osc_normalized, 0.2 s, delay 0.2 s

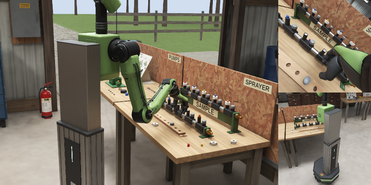R 478 -234 105, 0 0 -100, 96 -29 0, 34, tips 15 22 124, 24 71 125, 6 71 125, -10 40 66. Base. Camera -1108 -1278 743, 73 63 -27, 66 -75 2

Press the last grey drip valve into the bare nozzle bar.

[-0.050, 0.040, -0.100, 0.002, 0.002, 0.043, 0.30, 0.000, 0.000, 0.000, 0.000, 0.000, 0.000, 0.000, 0.000, 0.000, 0.000, 0.000, 0.000, 0.000, 0.000, 0.000]
